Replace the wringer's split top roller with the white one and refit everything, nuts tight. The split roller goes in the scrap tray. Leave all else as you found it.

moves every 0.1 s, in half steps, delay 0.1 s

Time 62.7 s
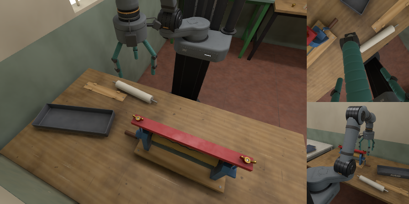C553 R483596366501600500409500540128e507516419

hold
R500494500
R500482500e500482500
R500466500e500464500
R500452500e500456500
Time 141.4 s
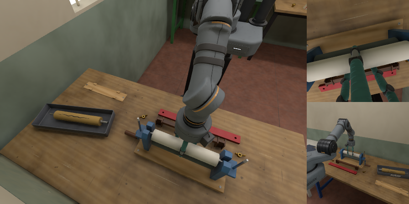C553 R529639304501600500401501489068e540535354

hold
hold
R500500500500500500516
hold
hold
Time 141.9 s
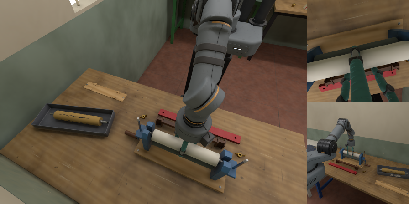C553 R529639304501600500401501489069e539535354

hold
hold
hold
R500492500
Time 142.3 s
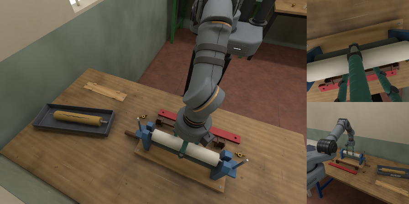C553 R529639304501600500401501489084e540535354

R500478500
R500454500500500500478
R501426502
R505418513
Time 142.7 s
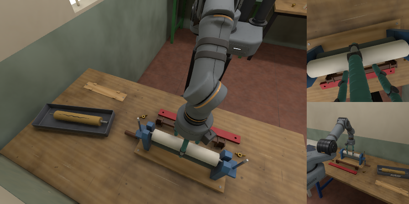C553 R529634304501600500401501489083e540532355

R514430536
R524466555
R532516569
R533554575
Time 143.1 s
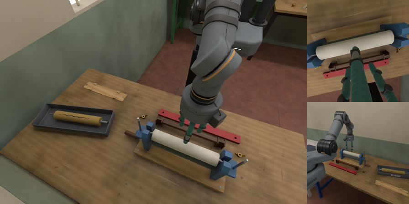C553 R532620311500600500401500489062e542521364

R533566575500500500500
R530568566
R523572553
R515568533
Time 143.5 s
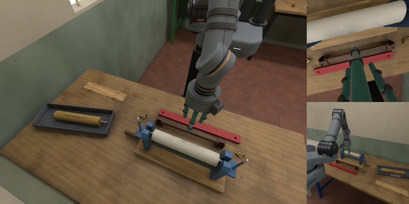C553 R539634327499600499401499489062e544519370

R506552512
R502530504e497524490
Re497512499
hold
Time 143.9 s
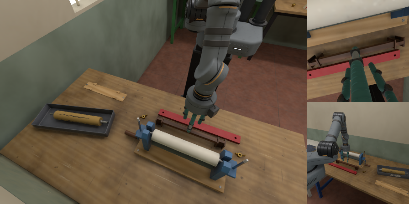C553 R541645331500600500401500489062e544524368

R500500500500498500500
hold
R499506498500500500492
R499516498
